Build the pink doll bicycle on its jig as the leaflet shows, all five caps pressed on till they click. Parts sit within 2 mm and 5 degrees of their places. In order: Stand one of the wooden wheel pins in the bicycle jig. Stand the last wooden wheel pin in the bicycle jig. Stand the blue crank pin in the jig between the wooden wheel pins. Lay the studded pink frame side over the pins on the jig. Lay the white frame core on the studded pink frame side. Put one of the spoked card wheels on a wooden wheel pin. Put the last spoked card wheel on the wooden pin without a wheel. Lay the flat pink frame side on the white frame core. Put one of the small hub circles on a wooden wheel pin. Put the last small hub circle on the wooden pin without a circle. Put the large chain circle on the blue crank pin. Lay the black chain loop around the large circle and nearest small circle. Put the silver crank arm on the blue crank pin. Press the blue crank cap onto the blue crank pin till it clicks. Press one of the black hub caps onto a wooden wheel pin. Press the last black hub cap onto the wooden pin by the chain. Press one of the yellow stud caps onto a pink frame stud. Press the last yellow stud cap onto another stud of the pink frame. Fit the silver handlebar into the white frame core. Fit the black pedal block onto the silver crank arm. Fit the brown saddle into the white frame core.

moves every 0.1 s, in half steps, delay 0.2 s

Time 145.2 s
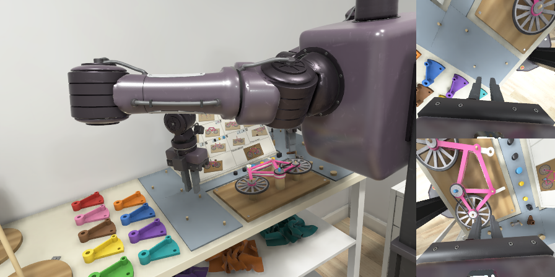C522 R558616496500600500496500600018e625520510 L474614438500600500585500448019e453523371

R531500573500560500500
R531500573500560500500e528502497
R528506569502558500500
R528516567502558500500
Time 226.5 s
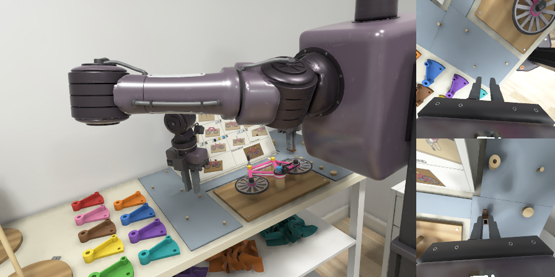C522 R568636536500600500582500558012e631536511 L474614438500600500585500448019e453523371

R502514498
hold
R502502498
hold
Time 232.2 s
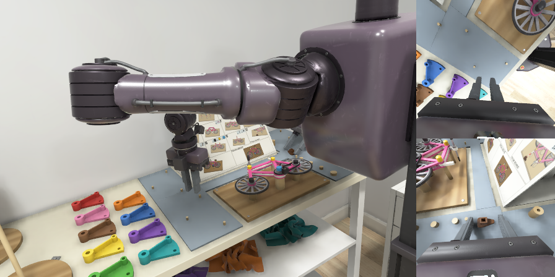C522 R566640536433568471460500592056e652542506 L474614438500600500585500448019e453523371

R502500498500500500460
R500500498500500500460
hold
R500500498500500500460
R500500498500500500461
R500498498
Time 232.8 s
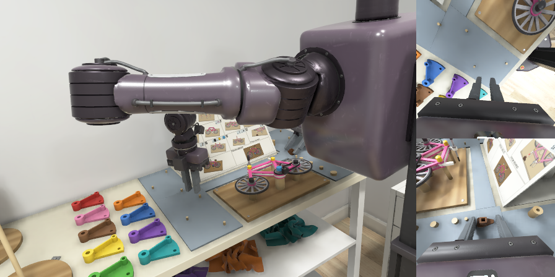C522 R566640536433568471460500592039e651542506 L474614438500600500585500448019e453523371

R502490498
R502482498
R500474498
R500470498500500500500
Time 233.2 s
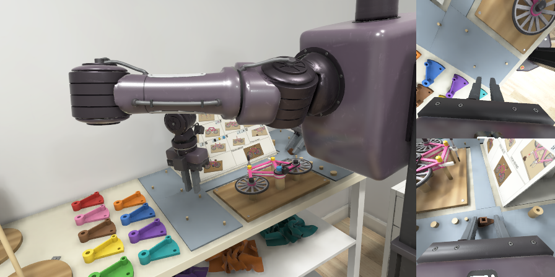C522 R566639536433568471460500592037e652541505 L474614438500600500585500448019e453523371

R500480498
hold
hold
hold
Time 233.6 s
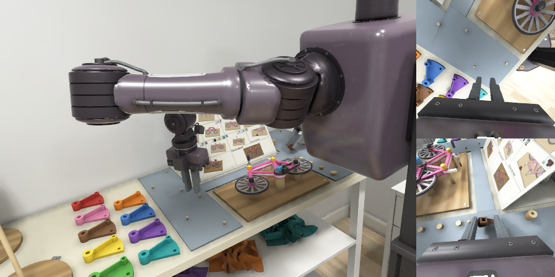C522 R566635536433568471460500592037e654540505 L474614438500600500585500448019e453523371

hold
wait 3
R502496498
hold
hold
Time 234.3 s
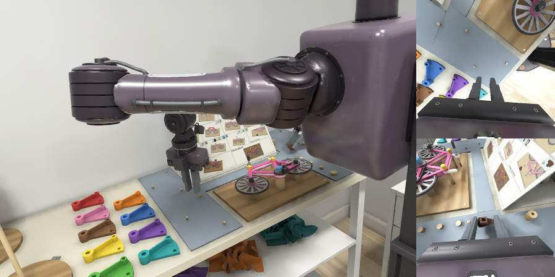C522 R566634536433568471460500592036e654540505 L474614438500600500585500448019e453523371

hold
R501480494505484491500
R503462490510466483500
R496456484515454476500e438456523
R489462477517448474500e424466523
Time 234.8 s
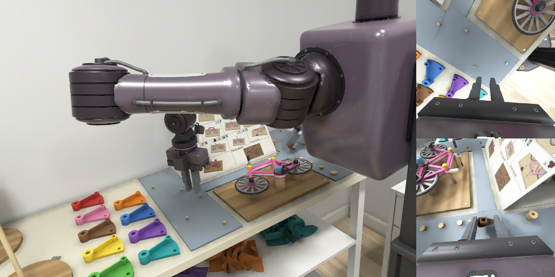C522 R567632536438572468453499588036e650535507 L474614438500600500585500448019e453523371

R480470470521446475500e417468518
R474478467524446479500e417466514
R474488465526446481500e421472509
R472496465528446483500e424474505
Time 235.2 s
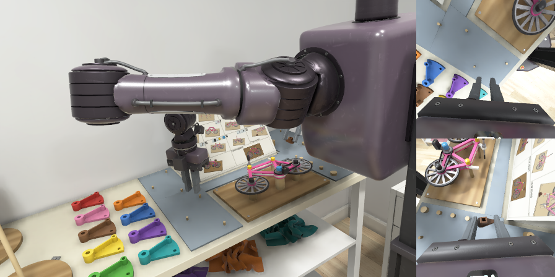C522 R563625531467586461423499564036e635527510 L474614438500600500585500448019e453523371

R468498467529446487500
R468500469529446491500e433482498
R468502469529448493500e445488496
R466500470532448496500e451486494
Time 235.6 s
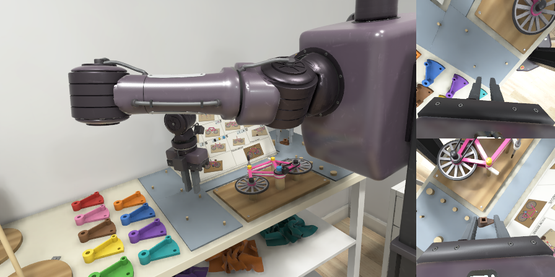C522 R557624524492596472404500527036e621522510 L474614438500600500585500448019e453523371

R465498472532448500500
R462498470531448505500
R460500470531448506500
R461500472529448511500
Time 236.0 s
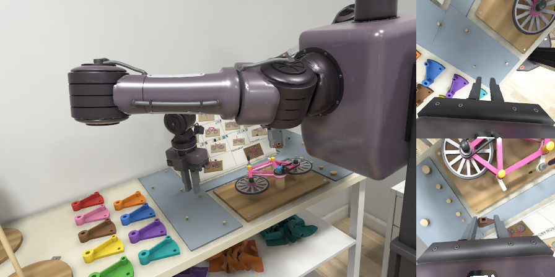C522 R549624518501600494401500487036e612518509 L474614438500600500585500448019e453523371

R458502471528448513500
R458504471526448515500e488508499
R463512474524452517500e498518504
R471520477520460518500
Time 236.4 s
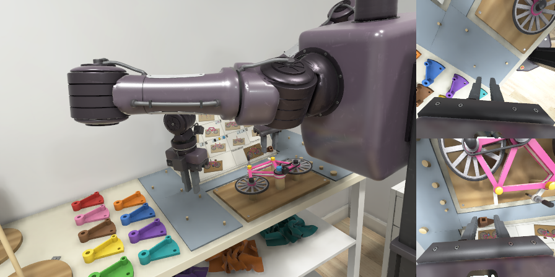C522 R539625511491598516415500448036e607516508 L474614438500600500585500448019e453523371

R488522481511476511500
R502520486
R507514491
R505508493
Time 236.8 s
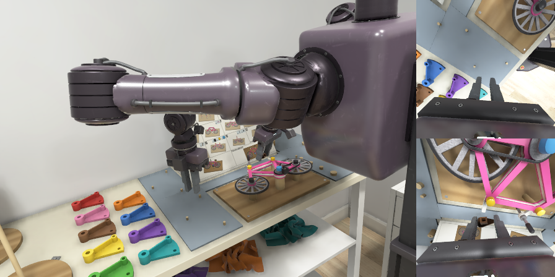C522 R534629507477594524430501429036e607519508 L474614438500600500585500448019e453523371

hold
hold
hold
hold
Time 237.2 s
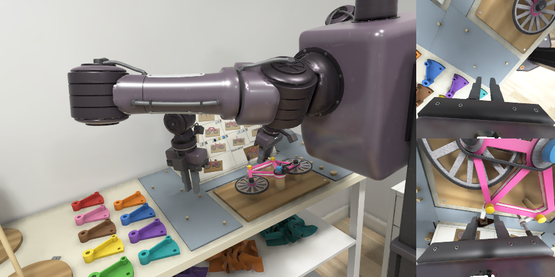C522 R534631506477595523430500429036e607520508 L474614438500600500585500448019e453523371

R504498500
R504498502
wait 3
R506498497
R507498493
R509496491
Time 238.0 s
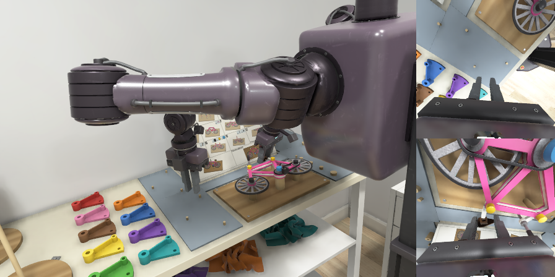C522 R534631506477595523430500429036e608520508 L474614438500600500585500448019e453523371

R507496491
R505498493
R506498495
R506496499
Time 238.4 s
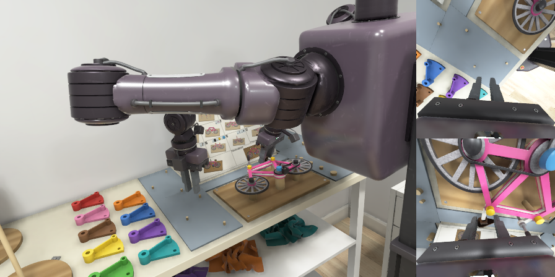C522 R535630505477595523430500429036e608519508 L474614438500600500585500448019e453523371

R506496501
R506496499500500502500
R506496499507506507500
R504496502516516514500e504514504
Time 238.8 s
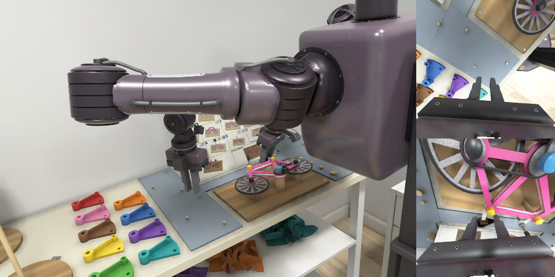C522 R536630504477595523430500429036e609519509 L474614438500600500585500448019e453523371

R504496500520520518500e503530506
R504496500522520518500
R506496501522520518500
R506496499522518516500
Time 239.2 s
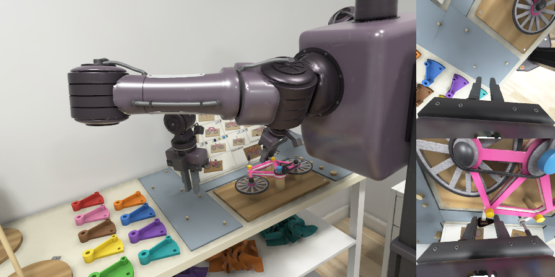C522 R536629505471588537422500438036e609523509 L474614438500600500585500448019e453523371

R506496499524518513500
R506496499524518513500
R504498498515512508500
R504498496
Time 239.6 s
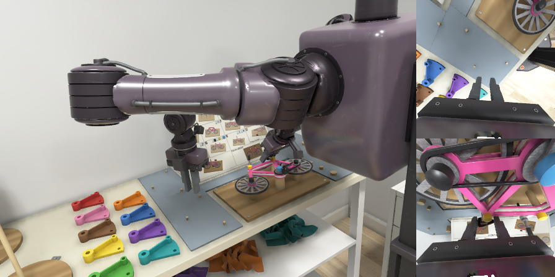C522 R537628505467576556414500449036e601529508 L474614438500600500585500448019e453523371

R504498496
R503500494
R503500494
R503498494
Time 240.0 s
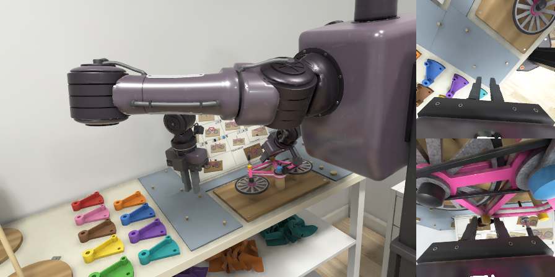C522 R537628504468573560412500452036e599530507 L474614438500600500585500448019e453523371

R503498494
R503498494
hold
hold
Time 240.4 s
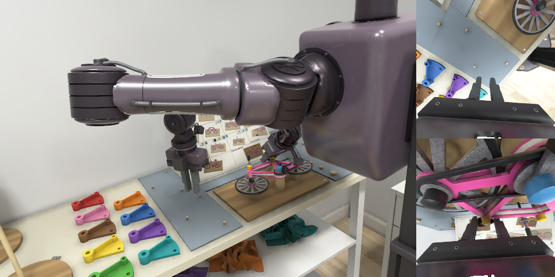C522 R537628503468573560412500452036e599531507 L474614438500600500585500448019e453523371

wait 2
R504500498
R506498495
R505498493
R506498495
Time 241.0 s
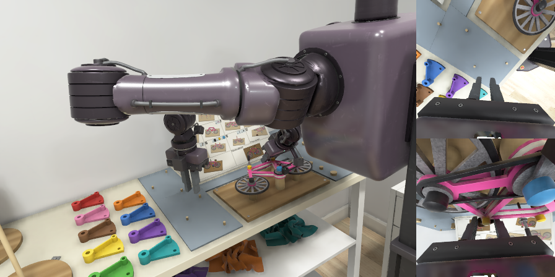C522 R538628502468573560412500452036e599531507 L474614438500600500585500448019e453523371

R506500495
R505500493
hold
R505498491
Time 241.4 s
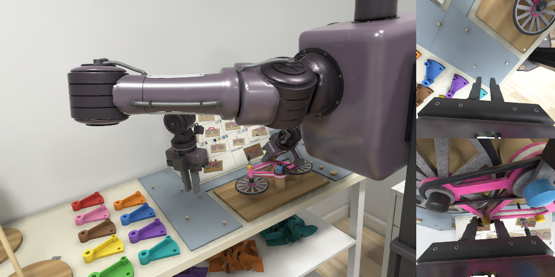C522 R538628502468573560412500452036e598531507 L474614438500600500585500448019e453523371

hold
hold
R505500493
hold
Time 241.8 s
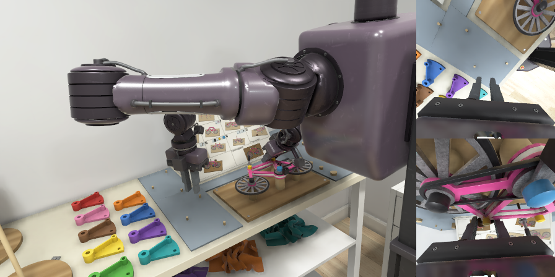C522 R538628502467573560412500452036e598531507 L474614438500600500585500448019e453523371

hold
R504500498
R502500502500500500513
hold
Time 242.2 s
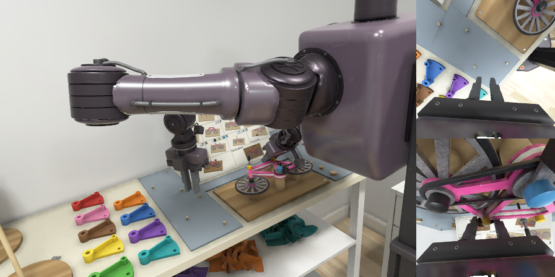C522 R538628502467573560412500452036e598531507 L474614438500600500585500448019e453523371

hold
hold
hold
hold
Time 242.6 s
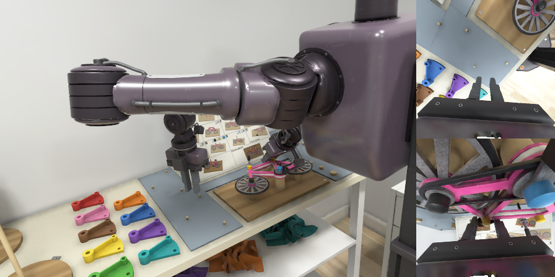C522 R538628502467573560412500452046e598531507 L474614438500600500585500448019e453523371

hold
R502488500
R502476500
R502466498
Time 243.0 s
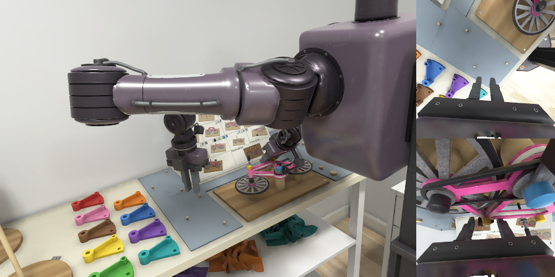C522 R538627502467573560412500452049e599531507 L474614438500600500585500448019e453523371

R499460494500500500471
R487458477498500498500e481474490
R475464461491500495500e455456477
R479484454472504485500e471442479
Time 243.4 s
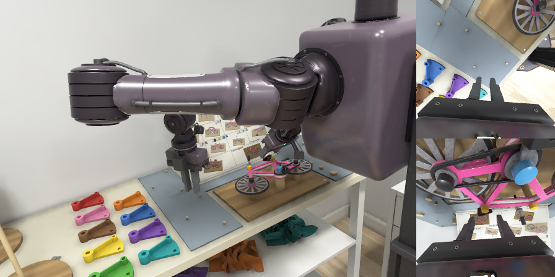C522 R537619500468574560412500452049e598526506 L474614438500600500585500448019e453523371

R487502457453504475500e514460498
R494510462442504470500
R496512464440504471500
R496518466442504472500
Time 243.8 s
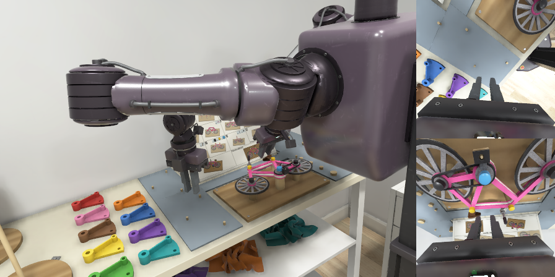C522 R533619491483592535411501455020e597519505 L474614438501600500585500448019e453523371

R499520472449502476500
R500512482468502488500
hold
R504500498498500500500
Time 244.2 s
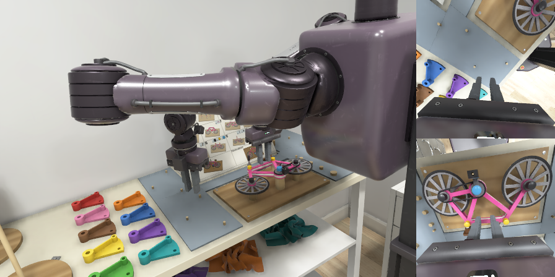C522 R532622485500600501410500456020e597524506 L474614438501600500585500448019e453523371

R504498500
hold
R502500502
R504510500
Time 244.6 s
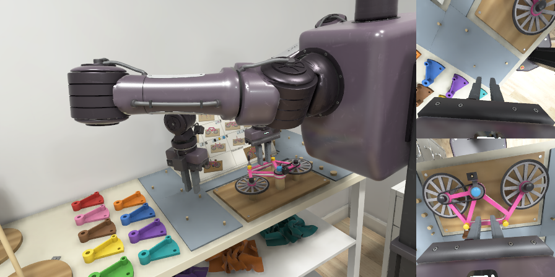C522 R532622485500600500410500456020e597524506 L474614438500600500585500448019e453523371

R504520500
R504522500
R502518500
R500512502
